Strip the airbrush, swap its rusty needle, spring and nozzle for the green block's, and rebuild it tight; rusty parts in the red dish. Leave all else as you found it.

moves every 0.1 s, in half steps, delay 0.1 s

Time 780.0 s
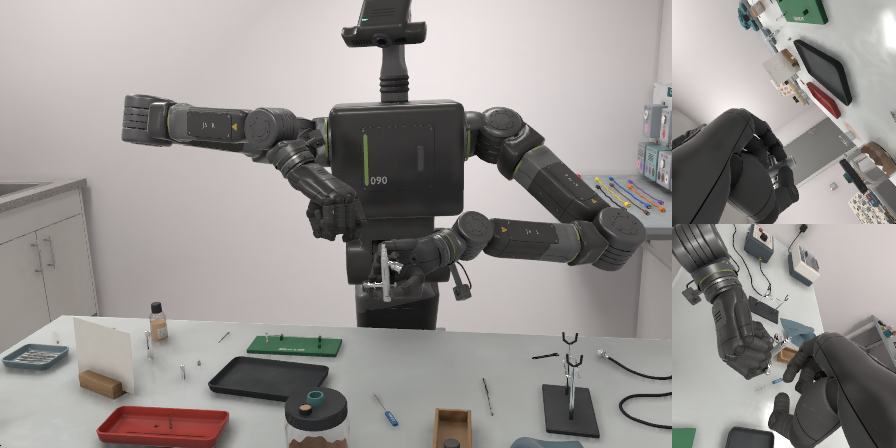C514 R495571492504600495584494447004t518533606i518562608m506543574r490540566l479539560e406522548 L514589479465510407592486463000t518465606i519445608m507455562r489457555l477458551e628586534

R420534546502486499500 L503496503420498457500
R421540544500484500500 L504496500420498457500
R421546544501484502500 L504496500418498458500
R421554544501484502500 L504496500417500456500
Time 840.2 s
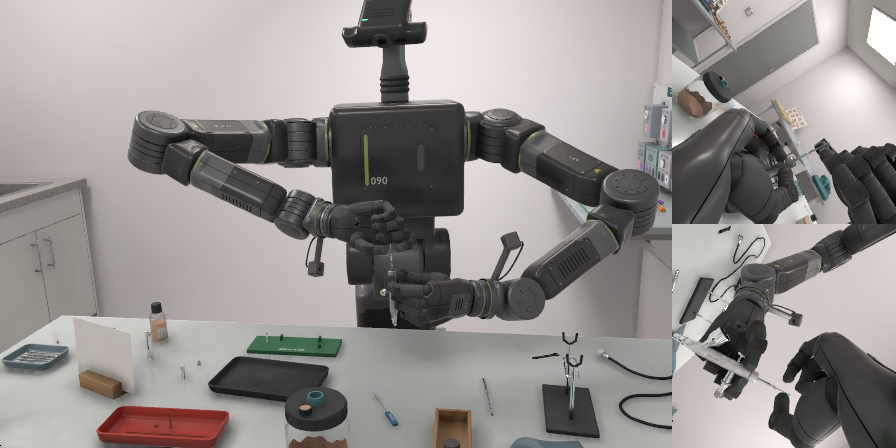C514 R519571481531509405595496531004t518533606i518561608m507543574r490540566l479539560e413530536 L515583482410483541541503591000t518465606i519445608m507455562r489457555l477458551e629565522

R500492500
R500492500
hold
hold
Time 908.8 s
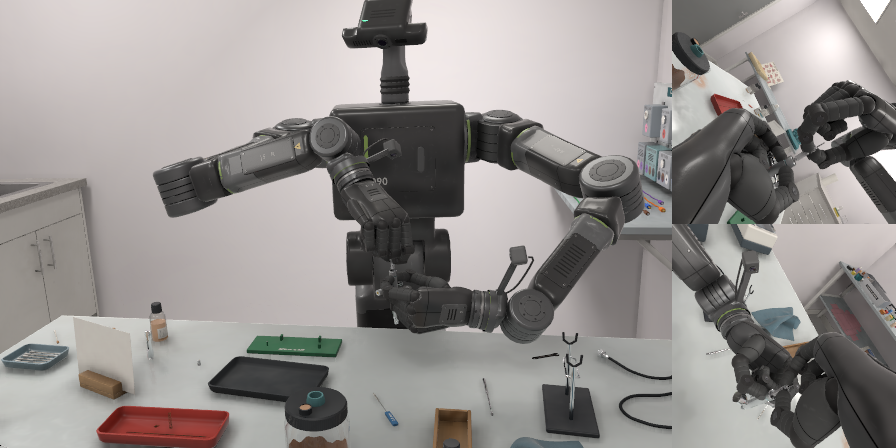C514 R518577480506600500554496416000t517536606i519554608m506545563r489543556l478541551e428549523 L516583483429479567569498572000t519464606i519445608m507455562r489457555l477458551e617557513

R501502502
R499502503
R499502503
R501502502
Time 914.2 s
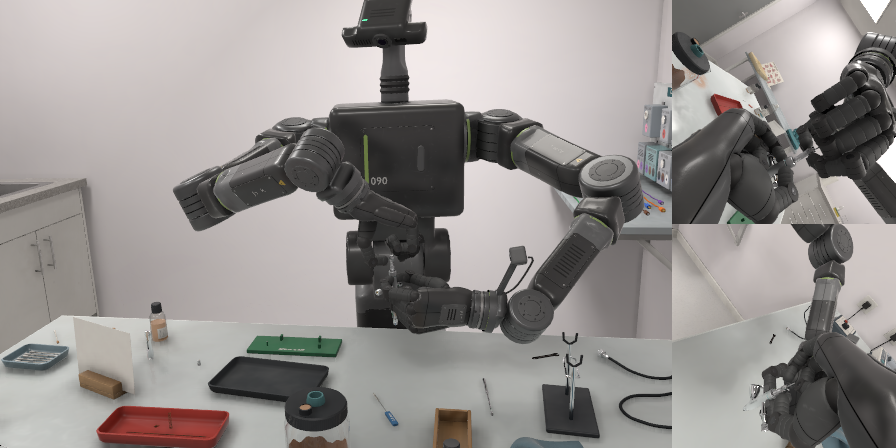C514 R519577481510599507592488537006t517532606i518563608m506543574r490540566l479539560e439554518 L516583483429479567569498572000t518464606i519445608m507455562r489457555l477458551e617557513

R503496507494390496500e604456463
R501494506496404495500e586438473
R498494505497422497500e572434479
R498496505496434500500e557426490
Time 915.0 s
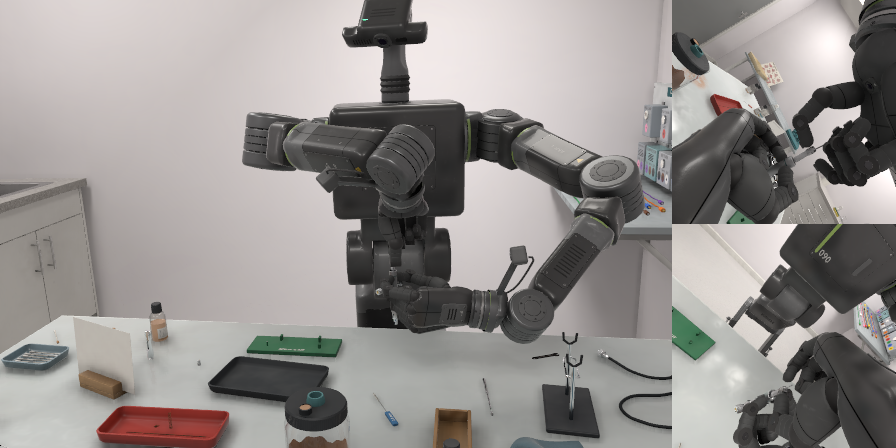C514 R519576482505599511501489599006t517532606i518563608m506543574r490540566l479539560e470529509 L516583483429479567569498572000t518464606i519445608m507455562r489457555l477458551e617557513

R496498502500490500500
hold
hold
hold
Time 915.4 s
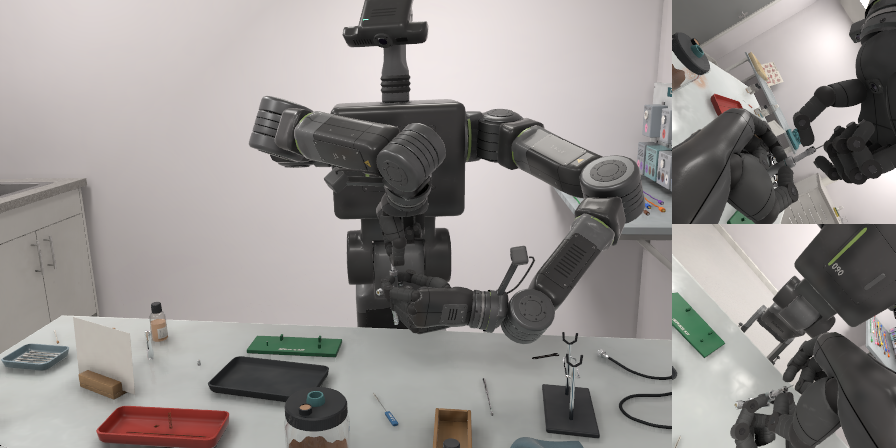C514 R519576482504599511492490599006t517532606i518563608m506543574r490540566l479539560e475524510 L516583483429479567569498572000t518464606i519445608m507455562r489457555l477458551e617557513

hold
hold
R498498505
hold
hold
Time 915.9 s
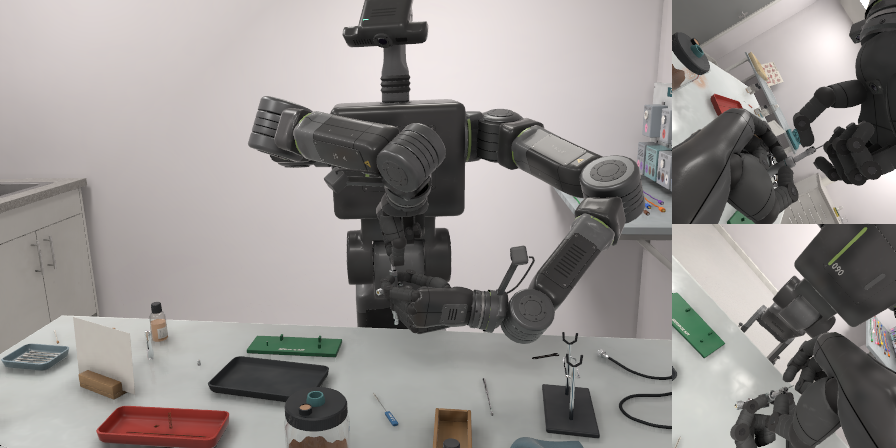C514 R519576482504599511493490599006t517532606i518563608m506543574r490540566l479539560e474524510 L516583483429479567569498572000t518464606i519445608m507455562r489457555l477458551e617557513

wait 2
R497498503
Re503496501
R498498505
hold
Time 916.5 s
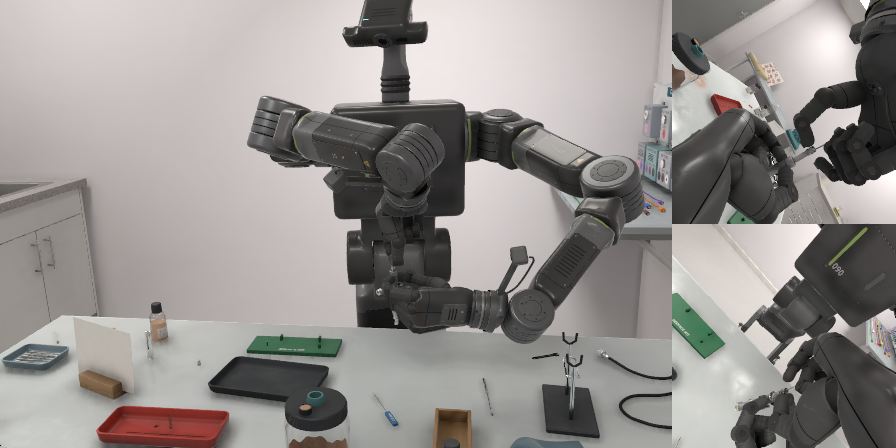C514 R519576482504599511493490599006t517532606i518563608m506543574r490540566l479539560e474523510 L516583483429479567569498572000t518464606i519445608m507455562r489457555l477458551e617557513

R498498505
hold
R498498505
hold
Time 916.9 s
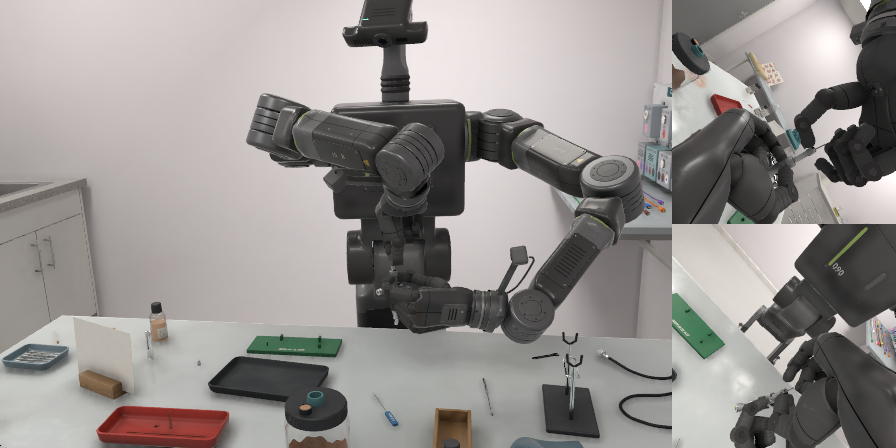C514 R519576482504599511493490599006t517532606i518563608m506543574r490540566l479539560e474523510 L516583483429479567569498572000t518464606i519445608m507455562r489457555l477458551e617557513

hold
hold
R499498503498500501500
R498500501
R500500500499500503500
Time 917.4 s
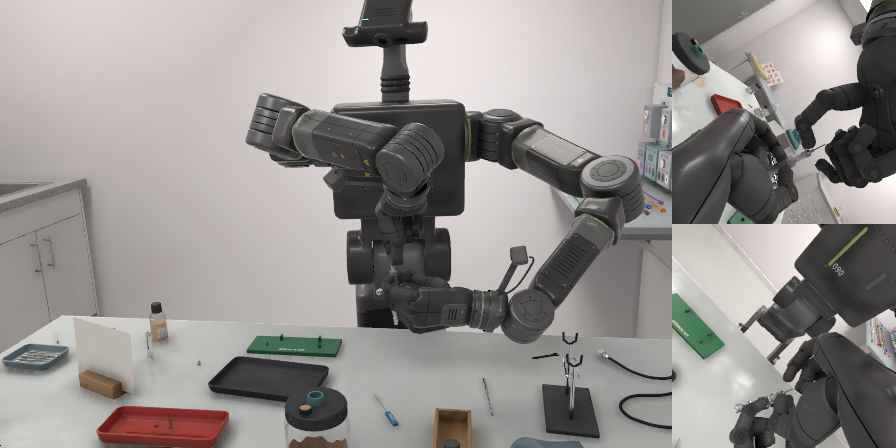C514 R519576483504599510493490599006t517532606i518563608m506543574r490540566l479539560e473523510 L516583483429479567569498572000t518464606i519445608m507455562r489457555l477458551e617557513

R500502500498500505500
R500502500
R500504500
hold
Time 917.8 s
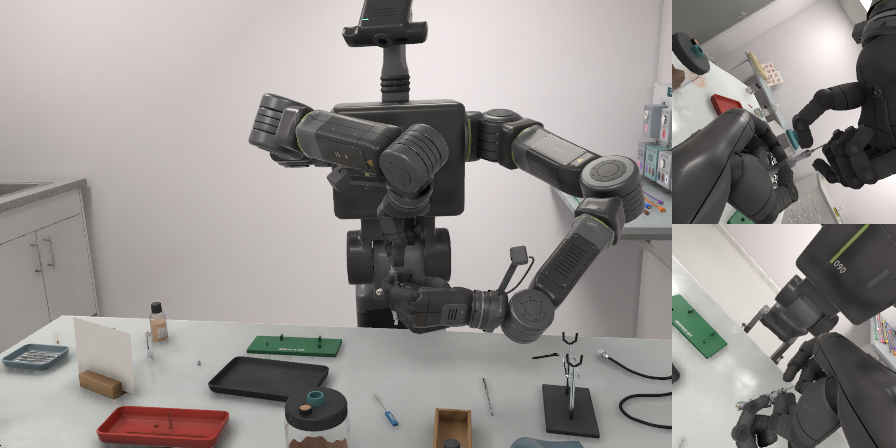C514 R519577482501600509493491599006t517532606i518563608m506543574r490540566l479539560e475523510 L516583483429479567569498572000t518464606i519445608m507455562r489457555l477458551e617557513

R499502503
hold
hold
hold
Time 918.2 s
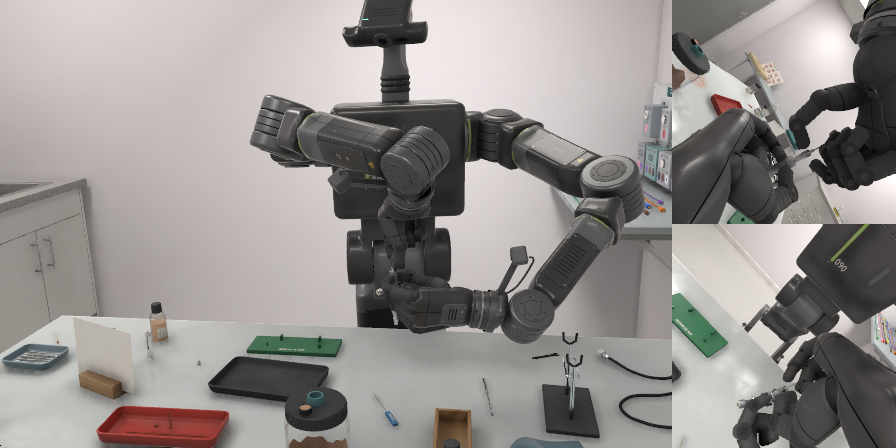C514 R519578482501600509493491599006t517532606i518563608m506543574r490540566l479539560e475524510 L516583483429479567569498572000t518464606i519445608m507455562r489457555l477458551e617557513

R496498502498502501500t500505500i500495500
R496498502497504499500
R496498502497506499500i500495500
R497498503500510500500i501494500
R499498503500522500500i501494500
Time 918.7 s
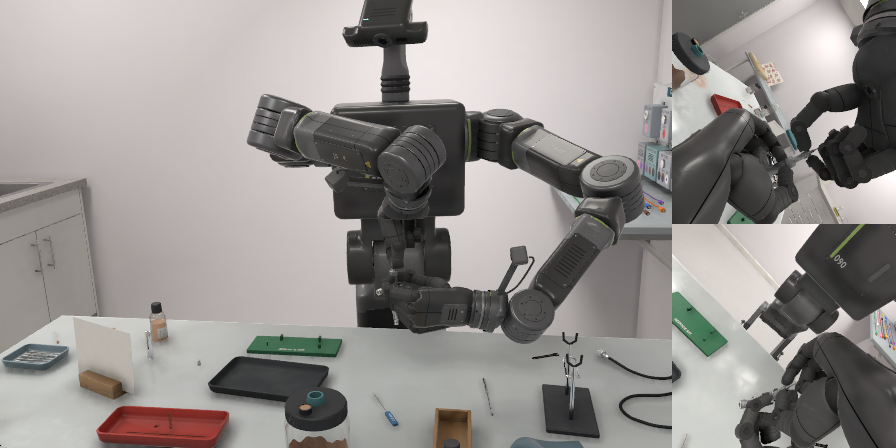C514 R519578482501600508496492600000t517536606i518558608m506543574r490540566l479539560e474523510 L516583483429479567569498572000t518464606i519445608m507455562r489457555l477458551e617557513

R499498503500536500500t500496500i501494499e474496501
R498498501500554500500t500500499i500498498m500500499
R498498501501568502500t501504497i500497497m500500497r500500497l500500498e430518505
R498498501503576501500t501508496i501495495l501500497
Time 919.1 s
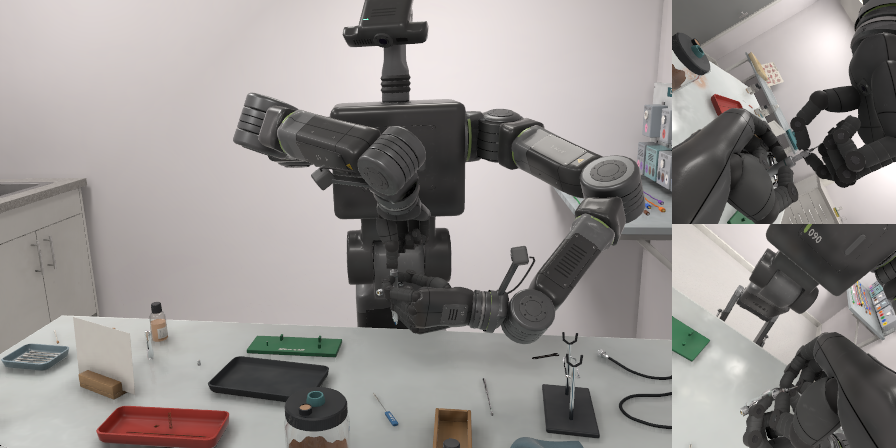C514 R519578481503600507526492596000t517534606i519554608m506543574r490540566l479539560e468523510 L517583483429478567569498572000t518464606i519445608m507455562r489457555l477458551e617557513

R496498500502578499500t501506497i501494496m500500497r500500497e412524513
R497498499500578500500t501506498i502492496m500500497r500500497l501501497
R497498499500578500500m500500497
R498496501501576502500m500500497r500500497l500500498
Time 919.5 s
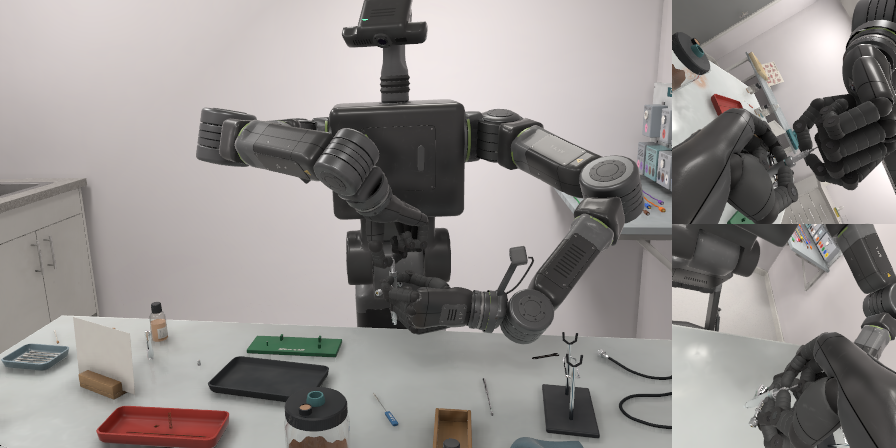C514 R519578481505600506573492568000t518536605i520554608m507543570r490540562l479540556e450527513 L516583483429479567569498572000t518464606i519445608m507455562r489457555l477458551e617557513

R498498501501576502500m500500497r500501497l500500498
R497498499500578500500
R496498500500578500500m500500497r500501497l500501498e444466538
R496498502501576502500
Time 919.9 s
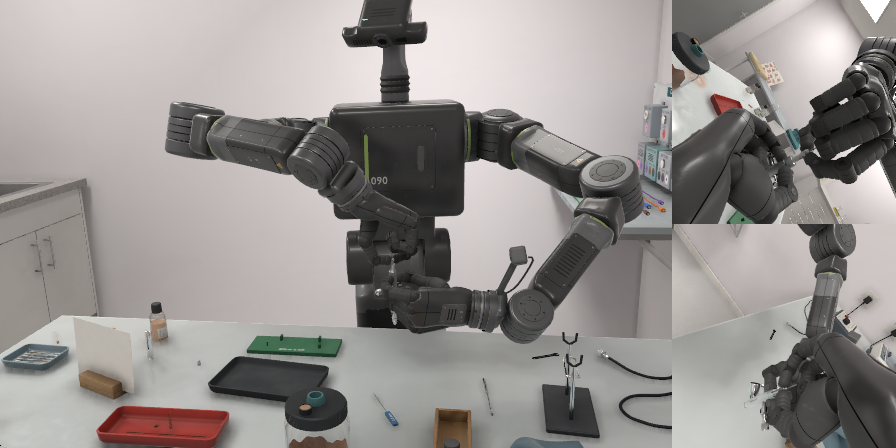C514 R519578480507600504598492519000t518536606i521554608m507543567r490541559l479540553e436524520 L516583483429479567569498572000t518464606i519445608m507455562r489457555l477458551e617557513

R498498501501578502500e475434537
R498500501501578502500m500501498r500501499l500501498
R498500501501576502500e527390536
R499498503501566502500
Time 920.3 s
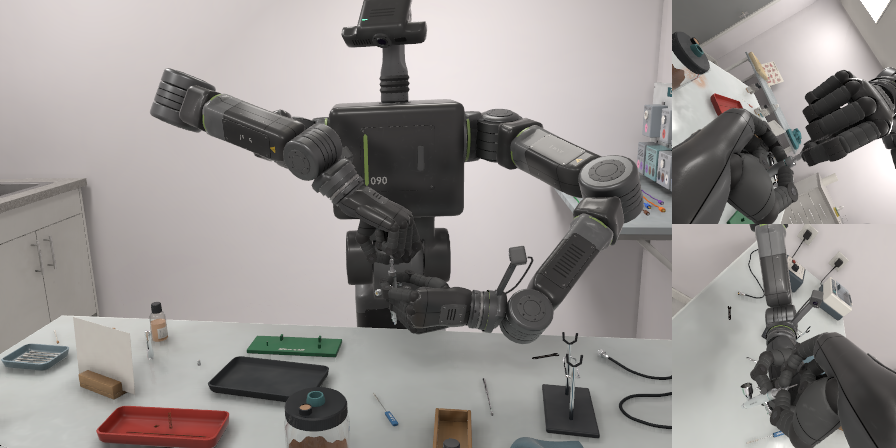C514 R518578480507600501593493465000t518536606i521554608m507544564r490542557l478541551e430511527 L516583483429479567569498572000t518464606i519445608m507455562r489457555l477458551e617557513

R499498503501556502500t501506497m500501499r500501499
R499498503501550502500e606386536
R497498503501542502500e586422527
R497498503500532500500e546464515
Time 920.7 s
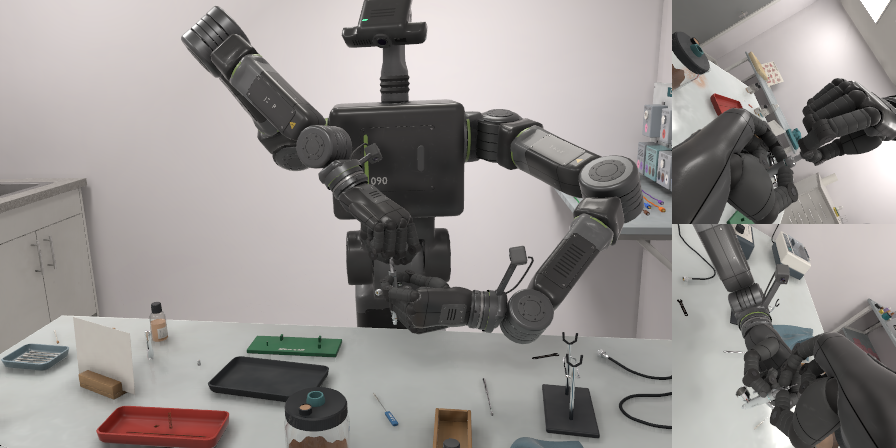C514 R518578480506600498573495432000t518536606i521553608m507545563r490543556l478542551e446486535 L516583483429478567569498572000t518464606i519445608m507455562r489457555l477458551e617557513

R496500502500526500500e519486505
R496500502500526500500
R498500501500526500500
R499500503500526500500e483518490
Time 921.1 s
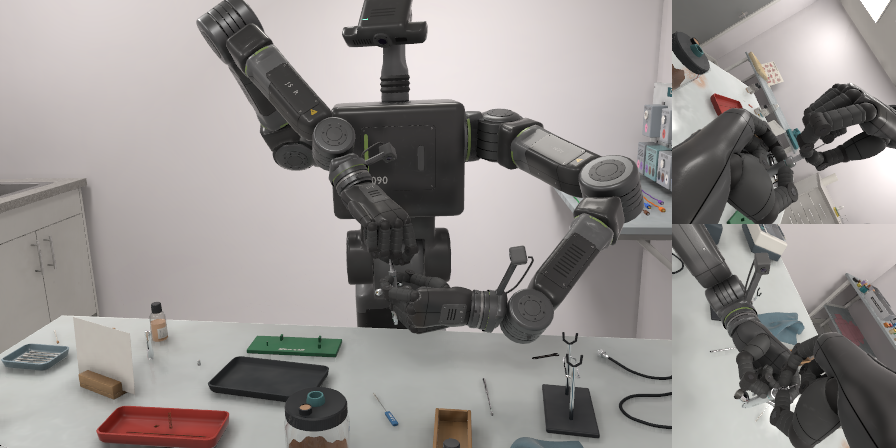C514 R518578480505600497558495419000t518536606i521553608m507545563r490543556l478542551e452481537 L516583483429479567569498572000t518464606i519445608m507455562r489457555l477458551e617557513

R499498503501538502500e477528484
R499498503501558502500e483536472
R497498503501572502500e497540464
R497498503501578502500e524526465
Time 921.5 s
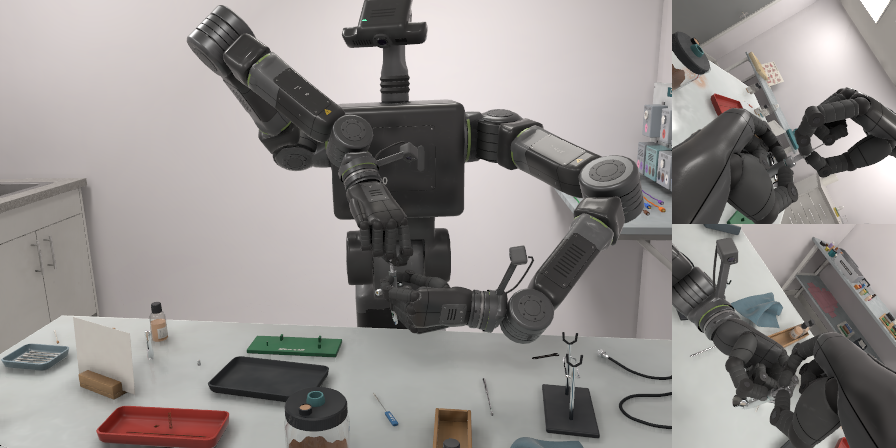C514 R517578480503600496529496404000t518536606i521553608m507545563r490543556l478542551e448486534 L516583483429479567569498572000t518464606i519445608m507455562r489457555l477458551e617557513

R499500503503578501500
R500498504501578502500e564504476
R500498504501568502500e548522470
R500498504501554502500e524540465
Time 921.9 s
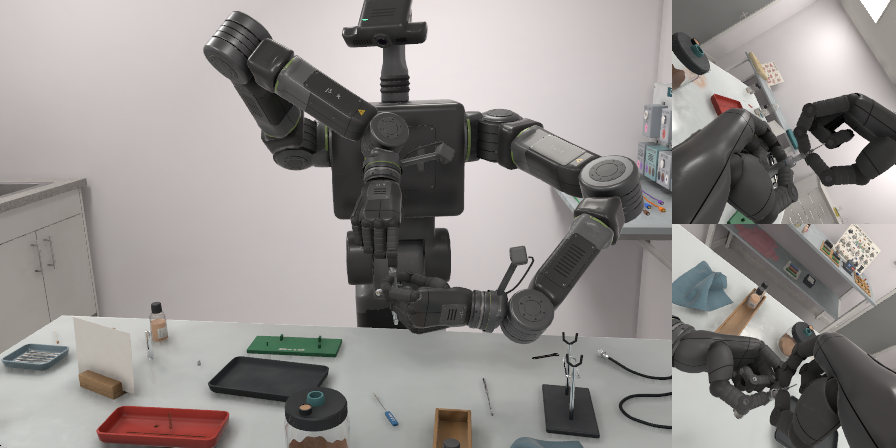C514 R517578481501600496475497403000t518536606i521553608m507545563r490543556l478542551e456490528 L516583483429479567569498572000t518464606i519445608m507455562r489457555l477458551e617557513

R496498502501536502500e512536473
hold
R496498502500504500500
hold
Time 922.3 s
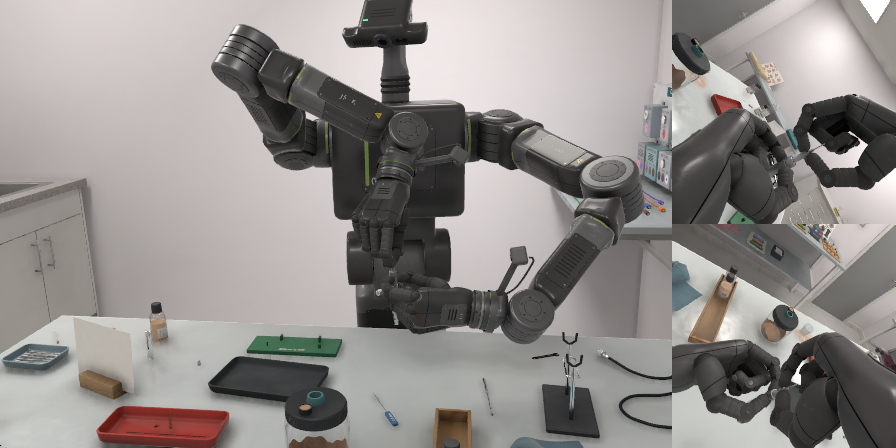C514 R517578481499600497455497411000t518536606i521553608m507545563r490543556l478542551e460495523 L516583483429479567569498572000t518464606i519445608m507455562r489457555l477458551e617557513

hold
R499498503500498500500t501505498i499494496e494508496
R498498501501494502500t500501499i499498499e486514493
R498500501500480500500t500499500i500501500e471522493
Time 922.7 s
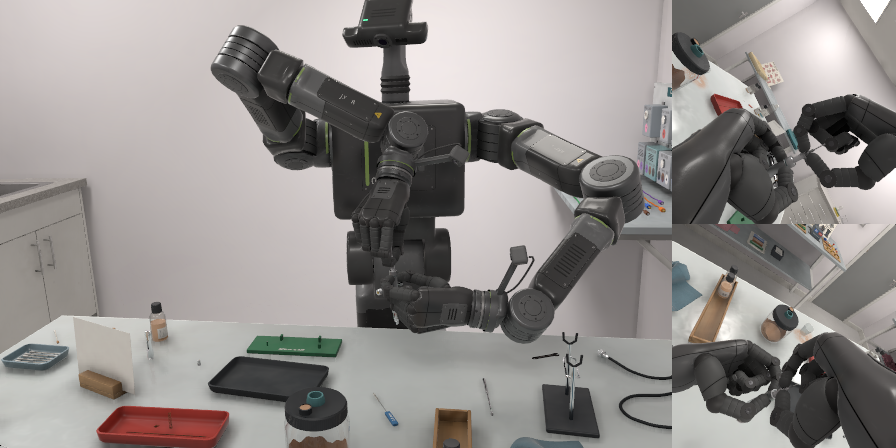C514 R517578481499600497455497411000t518536606i520553608m507545563r490543556l478542551e460496523 L516583483429479567569498572000t518464606i519445608m507455562r489457555l477458551e617557513

R498498501500466500500t500499500i502502500
R498498501499444498500t500498500i501502500
R498498501499422498500t500497500i501503500
R498498501498406496500t500494500i500507500m500499502r500499502l500499501e404528525
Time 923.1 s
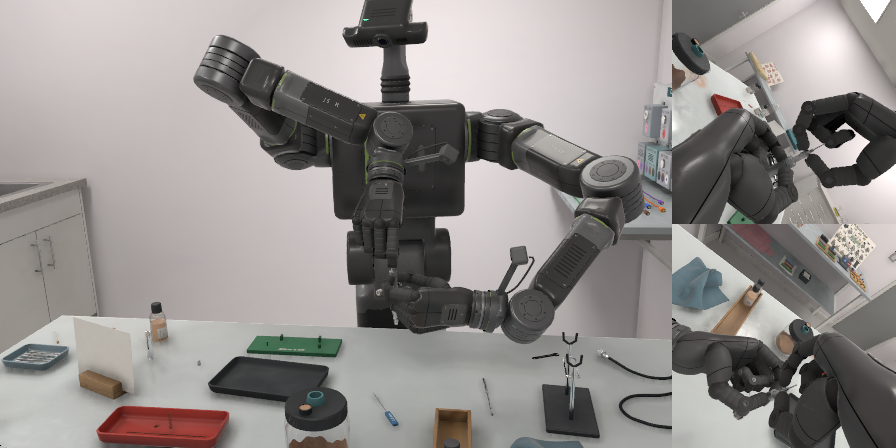C514 R517578480500600497484497401002t518534606i521555608m507545563r490543556l478542551e452499523 L516583483429479567569498572000t518464606i519445608m507455562r489457555l477458551e617557513

R500498500498398496500i498507500m500499506r500499504l500499503
R500498500498406496500t500498501m500498507l501498506
R501498502498420496500t500502501m500499507r500499506e450524520
R503498501499426498500i498501499m500500506l500500502
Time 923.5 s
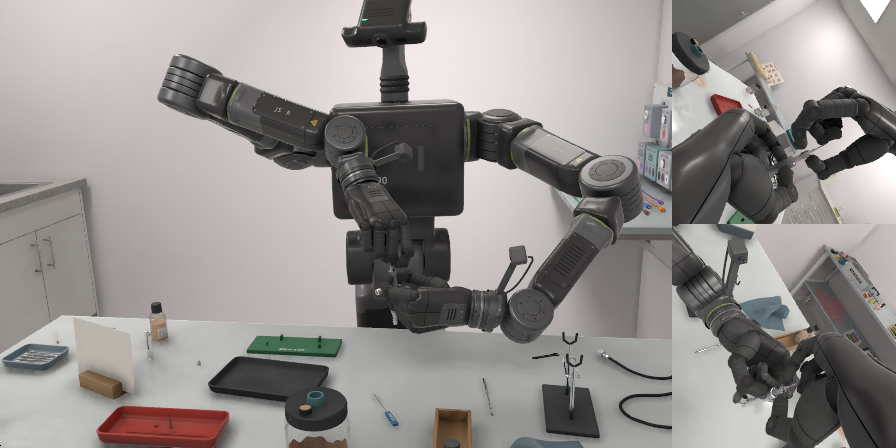C514 R517578480503600498548496413009t518529606i519562608m507543569r490542560l478540555e434505528 L516583483429479567569498572000t518464606i519445608m507455562r489457555l477458551e617557513

R504496500498430496500i499500500r500500503l500500502
R504496500498432496500i499500500r500500502e466568493
R503498501498432496500r500500502e472602482
R501500502499424498500l500500502e488624473
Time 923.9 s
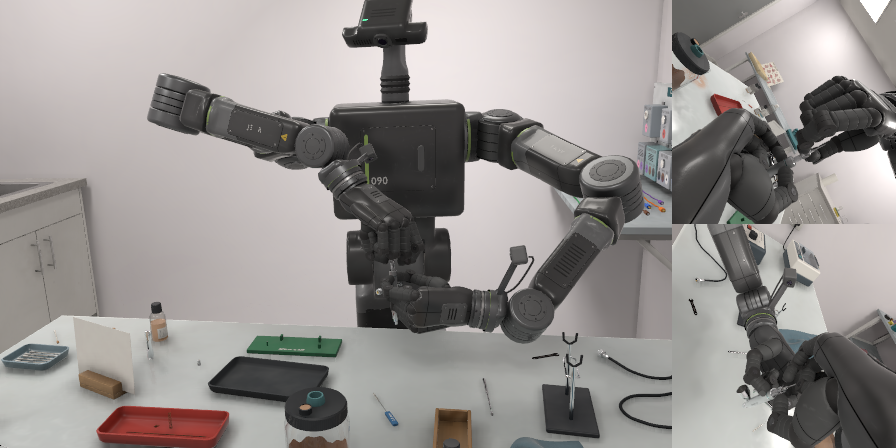C514 R518578480506600500584495446007t518531607i518563608m507544574r490541564l478539557e427513529 L516583483429479567569498572000t518464606i519445608m507455562r489457555l477458551e617557513

R501500502499416498500r500500502e512616468 Le497502499
R502498504499408498500r500499501
R504498505497400497500l501500501
R507496506497394497500
